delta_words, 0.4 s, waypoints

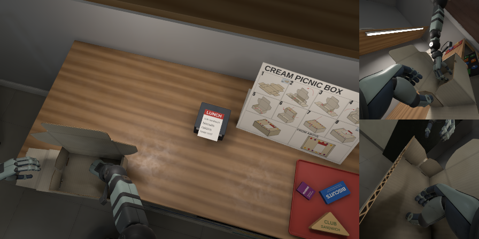R -291 1078 207, -1 100 -1, -85 0 53, 33, tips 14 14 104, 17 59 104, 4 61 104, -10 63 102. L -500 973 195, 65 76 10, -68 63 -37, 45, tips 12 -11 105, 18 -68 105, 3 -68 105, -11 -68 102. Base. Camera 1952, 0 93 37, 100 0 0

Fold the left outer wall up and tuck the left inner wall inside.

R right 1 down 15 near 3 tipaway 0 close 16t500512499i500497500m500499500r500500500 L left 13 up 1 away 1 tipnear 4 ccw 11 tipleft 1 open 1t500500500i500499500m500501500r500499500 B500500500
